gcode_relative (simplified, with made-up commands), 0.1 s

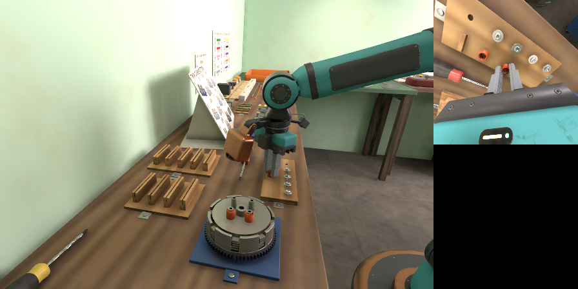R 610 102 27, 0 0 -100, -79 61 0, 16. Camera 532 744 371, 32 -86 -39, -93 -36 1

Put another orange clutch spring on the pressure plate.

G91 G1 X0.6 Y0.8 Z9.0 A0.0 B0.0 C0.0 S0.0
